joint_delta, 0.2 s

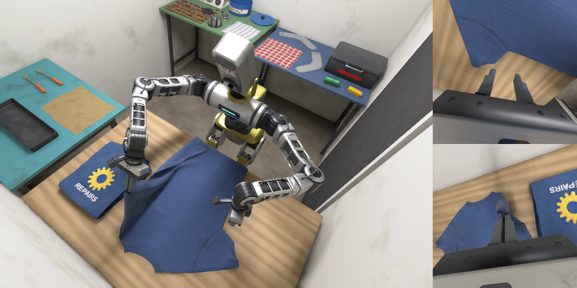R joints 111 23 -105 69 92 -67 49, 639 -119 999, 50 8 -86, -1 -100 -10, 4. L joints 98 50 -83 90 94 -101 -34, 489 273 956, 4 -1 -100, -96 -29 -4, 40. Torso joints 314. Base. Camera 822 322 1841, -53 -27 -80, -55 83 8

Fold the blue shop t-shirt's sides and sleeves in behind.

R492472514485502503520501 L494503499477489510507500 B500500500
